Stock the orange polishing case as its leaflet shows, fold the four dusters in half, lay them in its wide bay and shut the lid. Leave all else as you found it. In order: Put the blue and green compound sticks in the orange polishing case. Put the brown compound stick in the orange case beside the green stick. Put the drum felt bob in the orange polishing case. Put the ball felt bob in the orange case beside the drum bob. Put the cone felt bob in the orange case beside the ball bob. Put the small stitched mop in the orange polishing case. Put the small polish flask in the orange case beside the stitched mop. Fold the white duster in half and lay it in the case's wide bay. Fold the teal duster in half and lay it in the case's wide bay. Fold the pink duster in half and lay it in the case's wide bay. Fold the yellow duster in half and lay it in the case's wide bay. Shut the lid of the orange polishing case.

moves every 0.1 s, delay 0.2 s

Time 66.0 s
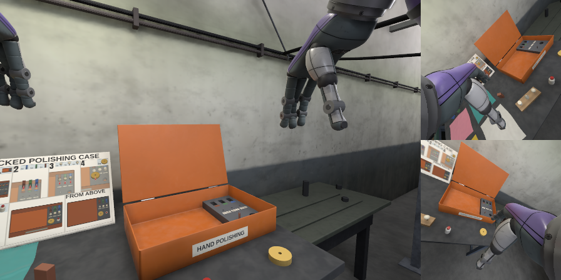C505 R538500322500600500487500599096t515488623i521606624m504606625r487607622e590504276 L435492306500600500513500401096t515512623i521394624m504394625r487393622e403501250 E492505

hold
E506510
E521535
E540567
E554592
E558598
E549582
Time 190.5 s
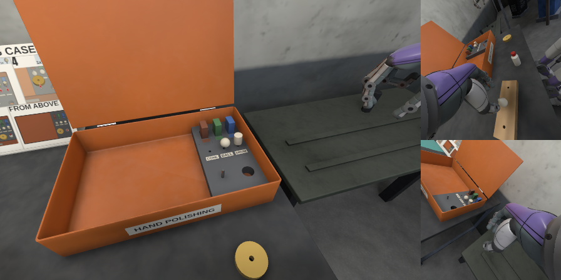C544 R584551325500600500436500576031t515524625i523570626m506569625r490540566e626531245 L411581252500600501423501436041t515481624i524425626m506425625r490460566e391523166 E488544

L500506500t500498500i499502500m500502500
L500512500
L499516501t500499500
L499519501
L500520500500500501500
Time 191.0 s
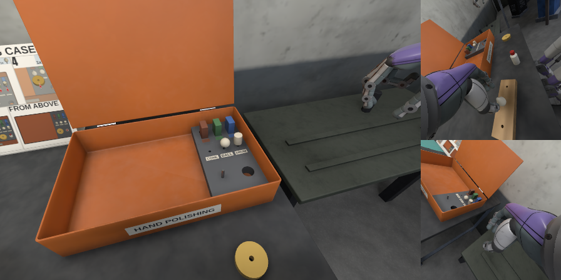C544 R584551325500600500436500576031t515524625i523570626m506569625r490540566e626531245 L411585252500600500423500436038t515479624i523427626m506426625r490460566e391523167 E488544

L500520500
L500517500
L500514500
L500508500
hold
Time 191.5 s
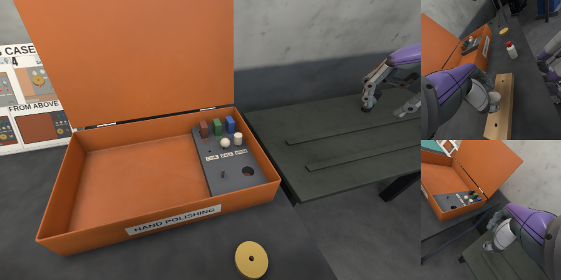C544 R584551325500600500436500576031t515524625i523570626m506569625r490540566e626531245 L411595252500600500423500436037t515479624i523427626m506427625r490460566e389523170 E488544

hold
L500500500499500500500
hold
hold
Lt500497500i500504500m500503500
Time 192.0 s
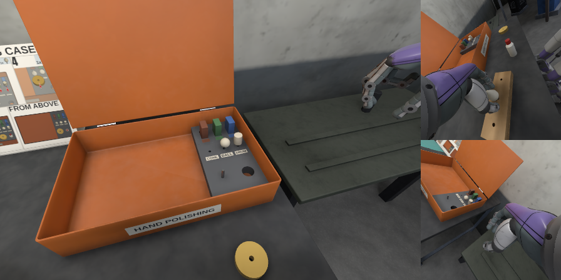C544 R584551325500600500436500576031t515524625i523570626m506569625r490540566e626531245 L411596252500600499423499436037t515479624i523427626m506427625r490460566e389523171 E488544

L501499500t500495500i500506500m500505500
Lt500495500i500506500m500505500
Lt500495500i500506500m500505500
Lt500496500i500506500m500505500
Lt500495500i500506500m500505500
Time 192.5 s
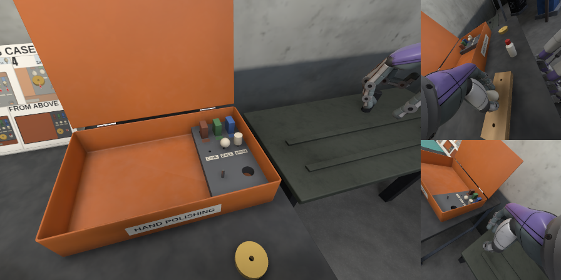C544 R584551325500600500436500576031t515524625i523570626m506569625r490540566e626531245 L411596252500600499423499436027t515475624i523434626m506432625r490460566e389523171 E488544

Lt499500500i500502499m500505500
Lm500505500
Lt500497499i500504499m500501499
Lt501489498i500506499m500501499r500500499
Lt502486497i499507499m500503498r500500497
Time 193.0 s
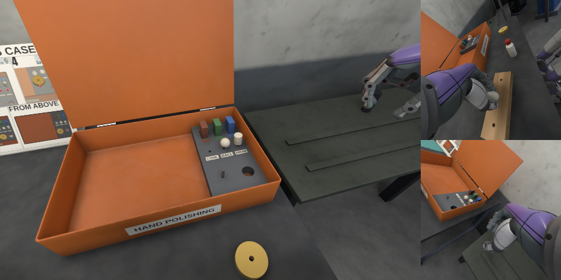C544 R584551325500600500436500576031t515524625i523570626m506569625r490540566e626531245 L411596252500600499423499436021t515474625i524437625m506438626r490460566e389523171 E488544

hold
Li499507498m499505498r500500497
Lt501489497r500500497
Li499508497
Lt501489497r500500497
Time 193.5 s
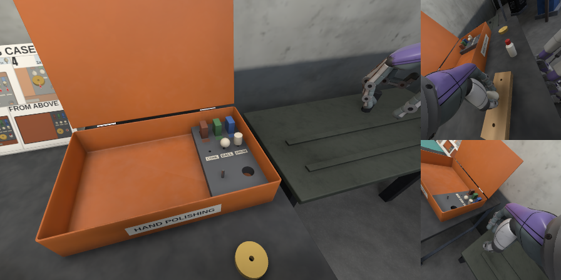C544 R584551325500600500436500576031t515524625i523570626m506569625r490540566e626531245 L411596252500600499423499436017t515471624i524439626m506438625r490460562e389523171 E488544

hold
Lt502488497r500499497
hold
Lm500505498r500499498
Lr500499499
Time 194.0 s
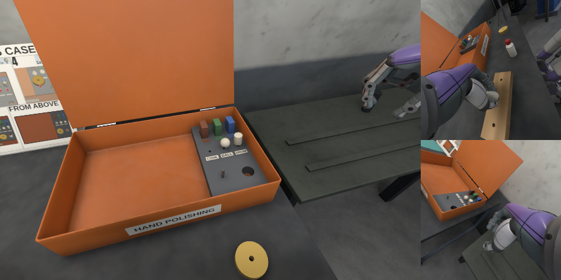C544 R584551325500600500436500576031t515524625i523570626m506569625r490540566e626531245 L411596252500600499423499436016t515470624i524439625m506439625r490459558e389523171 E488544

Lt502487496i498508498r500499499
Lr500498499
hold
L500498499
L500495499t501487496i499509497m500505498e502503496
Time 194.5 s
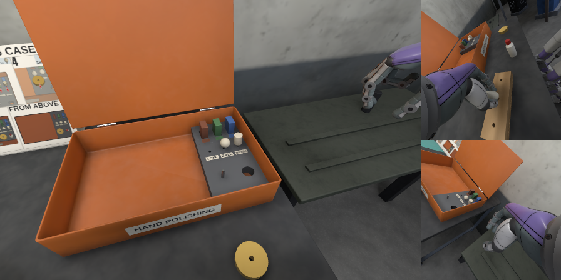C544 R584551325500600500436500576031t515524625i523570626m506569625r490540566e626531245 L411596252500600499423499436016t515470624i524439626m506439625r490457556e389523171 E488544

L500493500
L500491500
L500490500
L500489500
L500488500
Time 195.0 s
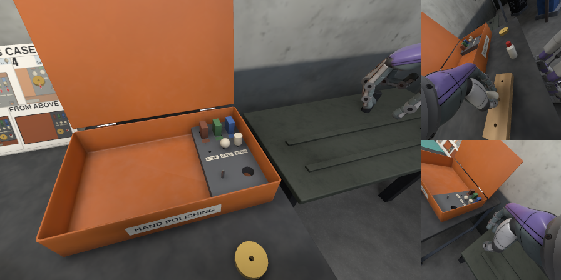C544 R584551325500600500436500576031t515524625i523570626m506569625r490540566e626531245 L411593252500600499423499436015t515469624i524439626m506439625r490456556e390524169 E488544

L500488500
L500492500
hold
hold
hold
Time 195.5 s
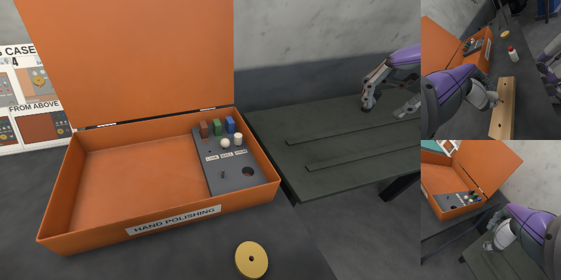C544 R584551325500600500436500576031t515524625i523570626m506569625r490540566e626531245 L411588252500600499423499436015t515469624i524439626m506439625r490456556e390524168 E488544

L500489500
L500477501
L502471504
L504470508
L509475517500498500500
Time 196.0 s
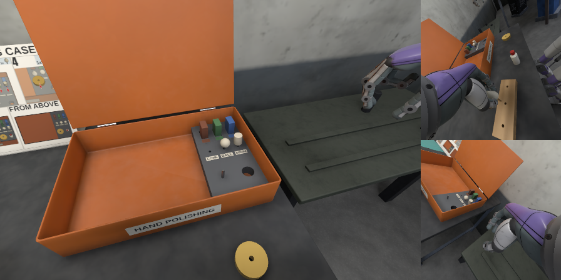C544 R584551325500600500436500576031t515524625i523570626m506569625r490540566e626531245 L411579253499600499423499436015t515469624i524439626m506439625r490456556e391523167 E488544

L514481526501496500500
L518488533500495499500
L520491537500495499500
L521493539501495500500
L522493538501494500500
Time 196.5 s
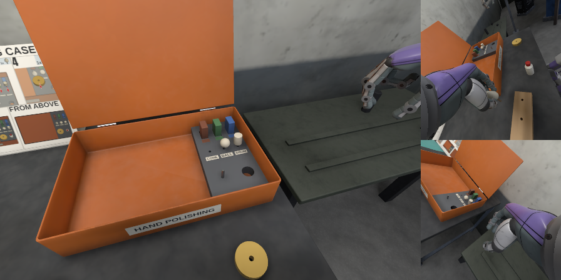C544 R584551325500600500436500576031t515524625i523570626m506569625r490540566e626531245 L419570267500600499428499431015t515469624i524440626m506439625r490456556e383524182 E488544

L524493537501494500500t502487497i498510497
L524495535501494500500
L527497534501492500500
L531499532501489500500
L533499529501489500500e501505549
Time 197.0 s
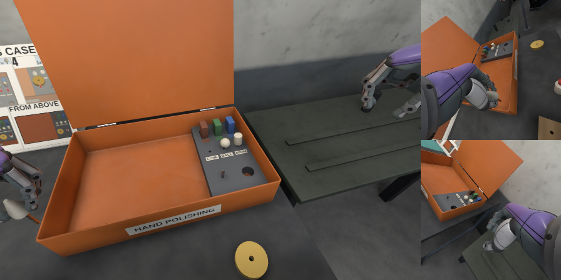C544 R584551325500600500436500576031t515524625i523570626m506569625r490540566e626531245 L432567287500600500437500423015t515470624i524440626m506439625r490456556e377529208 E488544

L534500528500489500500
L534500528500489500500
L534501528501489500500
L534501528501489500500
L534501529501489500500
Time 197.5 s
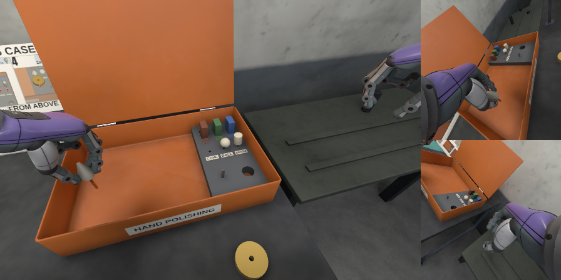C544 R584551325500600500436500576031t515524625i523570626m506569625r490540566e626531245 L451567303500600500454500411015t515470624i524440626m506439625r490456556e381532237 E488544

L534501529501489500500
L534500528500489500500e528498545
L534500527500489500500e531496542
L534501528501489500500t503486496
L534502529501489500500
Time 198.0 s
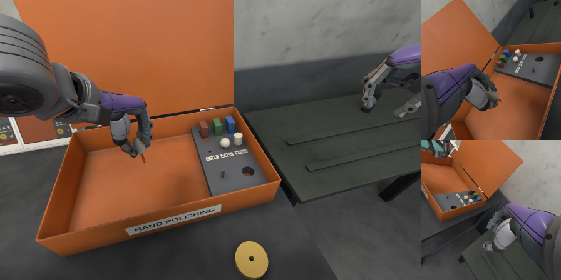C544 R584551325500600500436500576031t515524625i523570626m506569625r490540566e626531245 L470567319500600500474500404015t515470624i524440626m506439625r490456556e396532263 E488544

L533502528501489500500
L533505527500489500500
L533508526500489500500
L531513525501490500500e539501521
L528519523501491500500
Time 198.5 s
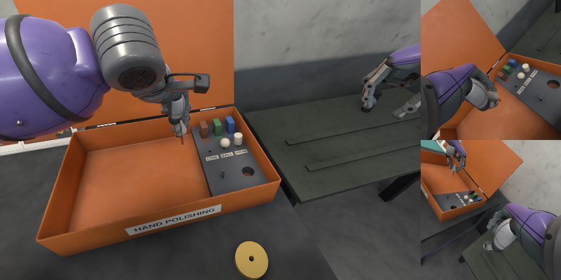C544 R584551325500600500436500576031t515524625i523570626m506569625r490540566e626531245 L489569334500600499495499400015t515470624i524440626m506439625r490456556e418533281 E488544

L524523519501492500500
L519526515500494500500
L512525510500496500500
L506524505
L502514502501500500500
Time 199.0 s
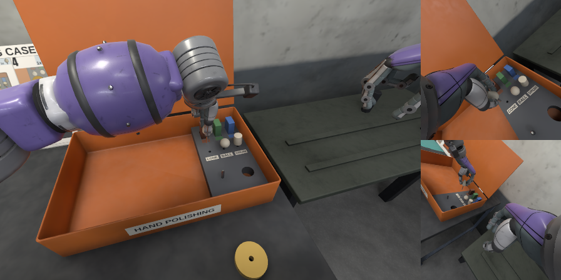C544 R584552325500600500436500576031t515524625i523570626m506569625r490540566e626531245 L501582343500600499508499400015t515470624i524440626m506439625r490456556e434538287 E488544

hold
hold
hold
L499501500
L500503500
L500505501
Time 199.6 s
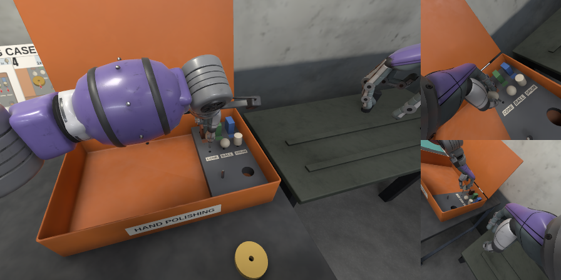C544 R584552325500600500436500576031t515524625i523570626m506569625r490540566e626531245 L501585344500600500508500400015t515470624i524440626m506439625r490456556e434540287 E488544

L500505501
L500504500
L500504500
L500505500
L500504500
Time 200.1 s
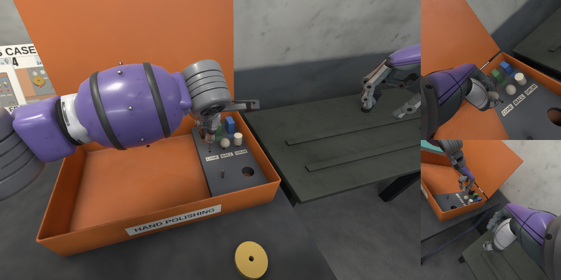C544 R584552325500600500436500576031t515524625i523570626m506569625r490540566e626531245 L501587344500600500508500400015t515470624i524440626m506439625r490456556e435542286 E488544

L500503500
L500503500i497510496m500504499
L500503500
L500503500e499498500
L500504500
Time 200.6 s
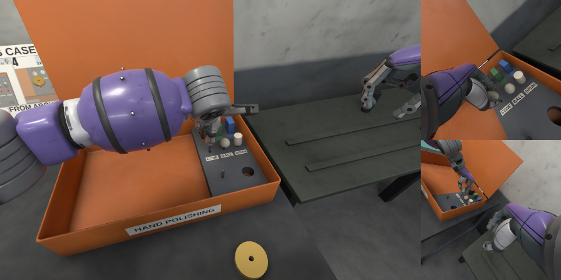C544 R584552325500600500436500576031t515524625i523570626m506569625r490540566e626531245 L501590344500600500508500400015t515470624i523440626m506439625r490456556e435543286 E488544

L500503500
L500503500
L500503500
L500504500
L500504500
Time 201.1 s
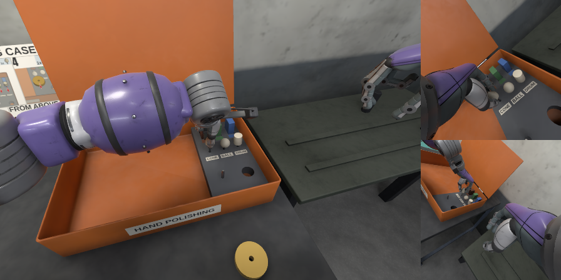C544 R584551325500600500436500576031t515524625i523570626m506569625r490540566e626531245 L501591344500600500508500400015t515470624i523440626m506440625r490456556e435543286 E488544

L500503500
L500503500
L500503500
L500504499
L500504499
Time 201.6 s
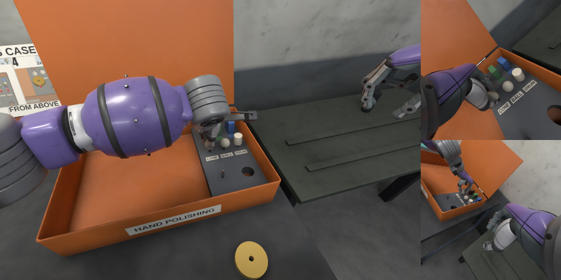C544 R584551325500600500436500576031t515524625i523570626m506569625r490540566e626531245 L501593344500600500508500400015t515470624i523440626m506440625r490456556e435544286 E488544

L500503500
L500503501t501486496
L500504500
L500504500
L500503500
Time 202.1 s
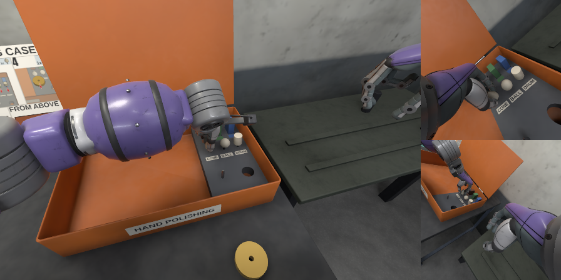C544 R584551325500600500436500576031t515524625i523570626m506569625r490540566e626531245 L501595344500600500508500400015t515470624i523440626m506440625r490456556e435545286 E488544

L500503500
L500503500
L500503500
L500504500
L500500500
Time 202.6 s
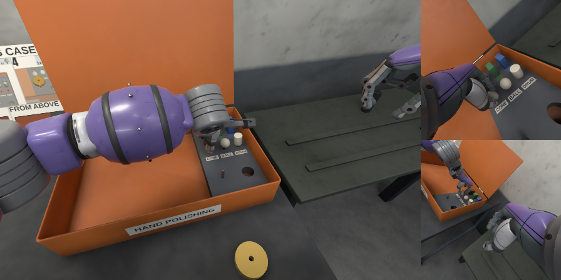C544 R584551325500600500436500576031t515524625i523570626m506569625r490540566e626531245 L501597344500600500508500400015t515470624i523440625m506440625r490456556e435546286 E488544

hold
hold
hold
hold
hold
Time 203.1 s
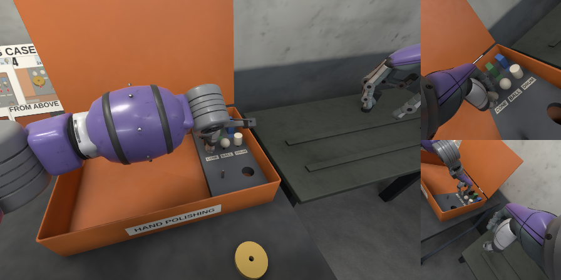C544 R584551325500600500436500576031t515524625i523570626m506569625r490540566e626531245 L501597344500600500508500400015t514470624i523440625m506440625r490456556e435546286 E488544

Lt501490497i499506498m500502499
Lt500497500i500502500m500501500
Lt500501500i500499500m500499500
Lt500501500i500499500m500499500
Lt500501500i500498500m500498500
Lt500502500i500498500m500497500
Lt500506500i499493500m500493500r500501502
Lt501507499i500491499m500492500r500502506
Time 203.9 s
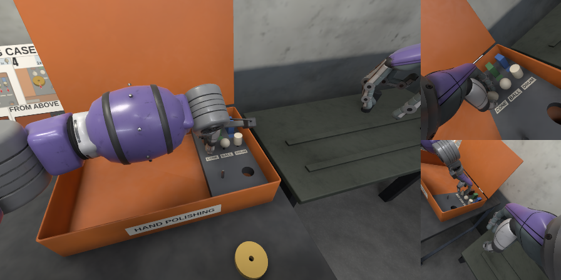C544 R584551325500600500436500576031t515524625i523570626m506569625r490540566e626531245 L501597344500600500508500400020t514472625i523437626m506437625r490456556e435546286 E488544

Lt501504500i500493500r500503506
Li501497500r500502506
Lr500501505
Lt500499500
hold
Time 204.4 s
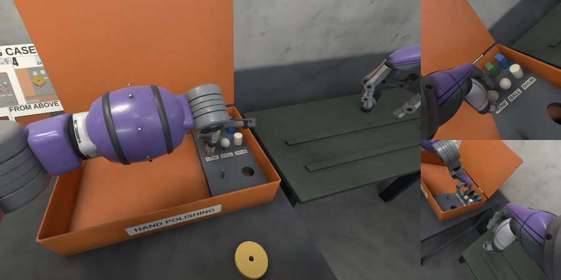C544 R584551325500600500436500576031t515524625i523570626m506569625r490540566e626531245 L501597344500600500508500400035t515479625i523428626m506429625r490460563e435546286 E488544

hold
L500489500t500503500i500497500m500497500
L499477499t500506500i500494500m500494500
L498469498
L495467496500501500500
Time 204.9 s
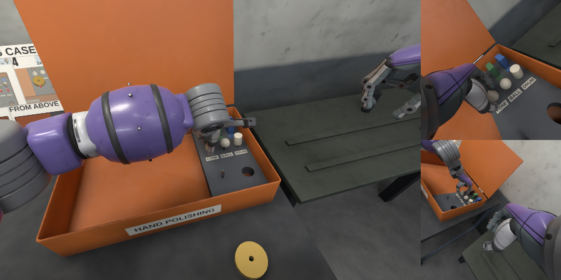C544 R584551325500600500436500576031t515524625i523570626m506569625r490540566e626531245 L501593344500600500508500400038t515479625i524426626m506427625r490460566e434544286 E488544

L489468492500505500500e483482497
L482472487499510500500e474483493
L477473482500513500500e464486487
L473476479500515500500
L471480478499516500500
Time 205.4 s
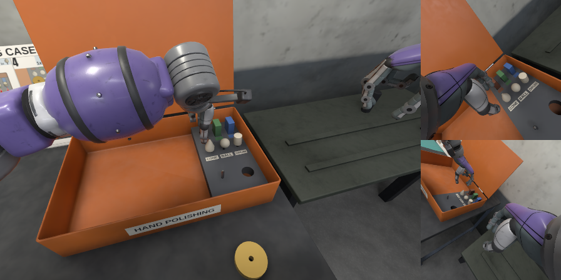C544 R584552325500600500436500576031t515524625i523570626m506569625r490540566e626531245 L495577340500600500498500400046t515484625i524422626m506423625r490460566e423536283 E488544

L471482477499515500500
L471486475499515500500
L470489472499516500500
L470493471499517500500
L470496471499517500500e467498464
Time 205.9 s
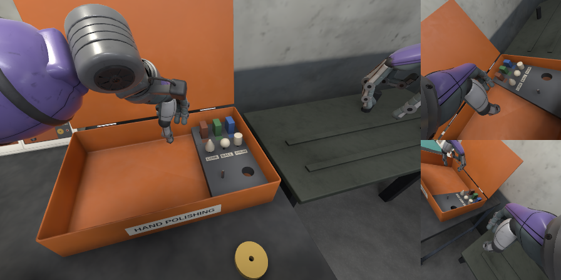C544 R584551325500600500436500576031t515524625i523570626m506569625r490540566e626531245 L479567326500600501469501405046t515484625i524422626m506423625r490460566e402533269 E488544

L471497471499516500500
L471497470499516500500
L470497469499517499500
L471497470499516499500
L470497470499516500500
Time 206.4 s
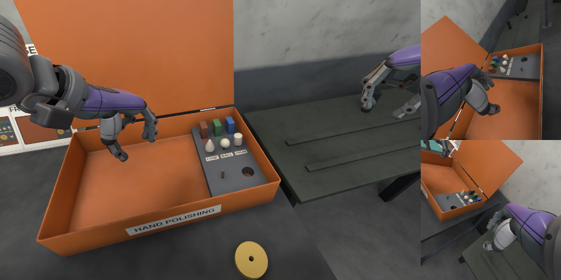C544 R584552325500600500436500576031t515524625i523570626m506569625r490540566e626531245 L463564310500600501441500419046t515484625i524422626m506423625r490460566e386533248 E488544

L471497471499516500500
L472497471500517500500
L474497473499516500500
L477498477499513500500
L481498482499509500500
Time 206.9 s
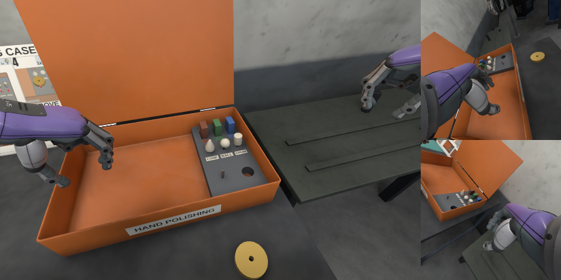C544 R584552325500600500436500576031t515524625i523570626m506569625r490540566e626531245 L447562294500600501419501441046t515484625i524422626m506423625r490460566e378532226 E488544

L490499490499505500500
hold
hold
hold
B499500500
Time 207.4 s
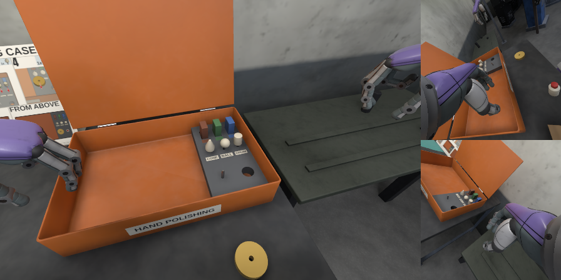C544 R584552325500600500436500576031t515524625i523570626m506569625r490540566e626531245 L441561288500600500413501451046t515484625i524422626m506423625r490460566e377531220 E488544

B491500500
B476500500
L500499497 B461500500
B451499500
B447499500
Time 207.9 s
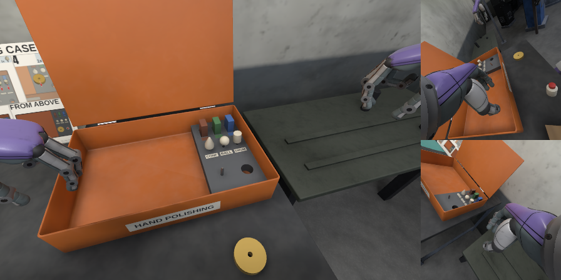C544 R584552325500600499436500576031t515524625i523570626m506569625r490540566e627531241 L441562287500600500413500451046t515484625i524422626m506423625r490460566e378531216 E488544

B451500500
B462500500
B476500500
hold
hold
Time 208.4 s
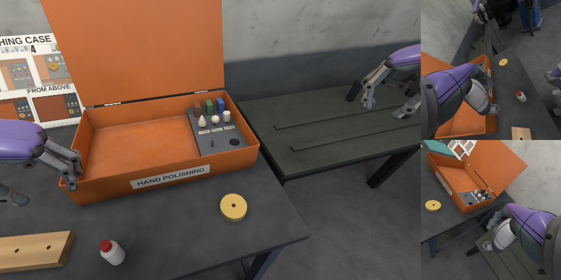C544 R584551325500600500436500576031t515524625i523570626m506569625r490540566e627531245 L441561288500600501413500451046t515484625i524422626m506423625r490460566e377531220 E488544

hold
hold
hold
hold
hold
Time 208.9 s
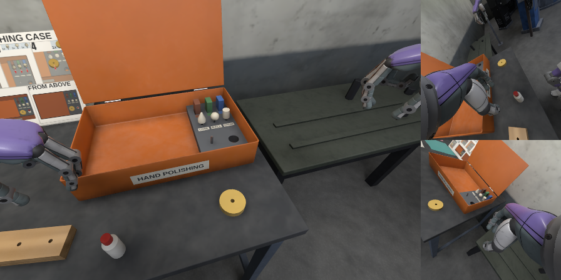C544 R584552325500600500436500576031t515524625i523570626m506569625r490540566e626531245 L441562288500600500413500451046t515484625i524422626m506423625r490460566e377531220 E488544

R490504498500499500500
R479507495500498500500t500494500i500506500m500506501
R471510494500498500500t500489500i500511500m500512501
R467512493500497500500t500484500i500515500m500516501
R463513492500496500500t500483500i500517500m500517500
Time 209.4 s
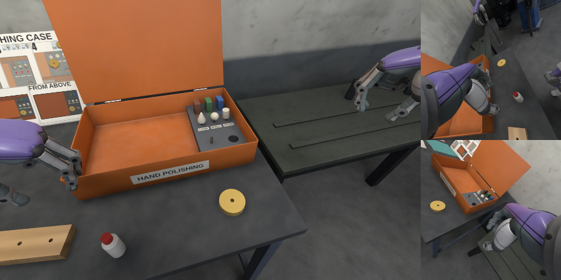C544 R578554324500600500434500575038t515521625i524574626m506573625r490540566e626531246 L441562288500600500413500451046t515484625i524422626m506423625r490460566e377531220 E488544

R462513492500496500500t500483499i500516499m500516499
R461514492500497501500
R461514492500497501500i500505500
R462514492500496500500
R462515491500496500500
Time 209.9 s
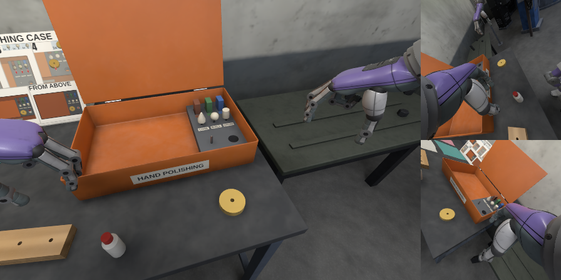C544 R557561320500600500430500571084t514497624i524596625m506596625r490540566e625528253 L441562288500600500413500451046t515484625i524422626m506423625r490460566e377531220 E488544

R464518491500497501500
R466521491500498501500
R468524491500498500500e490494522 Le500500501
R469527491
R470527491
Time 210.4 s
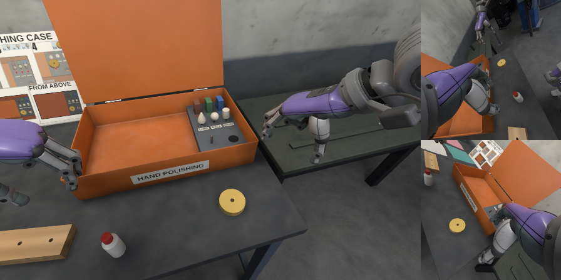C544 R537571315500600499426501567086t514496624i524597626m506597625r490540566e620525265 L441562288500600500413500451046t515484625i524422626m506423625r490460566e377531220 E488544

R471528490500499501500
R473527491
R474526492501498500500
R477523493
R482518494
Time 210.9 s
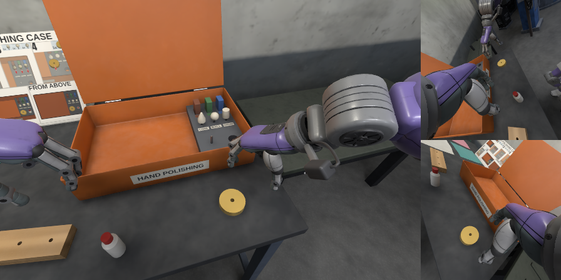C544 R520588310501600500424501565086t514496624i524597626m506597625r490540566e611527279 L441561288500600500413500451046t515484625i524422626m506423625r490460566e377531220 E488544

R490510497500500501500
hold
hold
hold
hold
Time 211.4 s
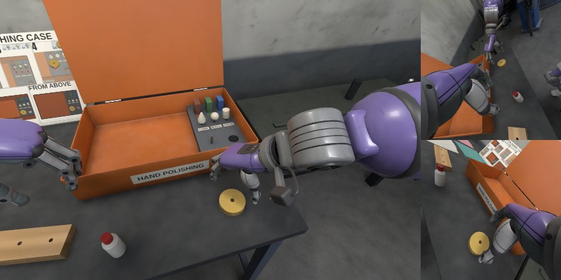C544 R514593308500600500424500565086t514496624i524597626m506597625r490540566e607529284 L441561288500600500413500451046t515484625i524422626m506423625r490460566e377531220 E488544

hold
hold
R500500501
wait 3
R500506500t501505501i500496500m500496501
R500512499e498502502
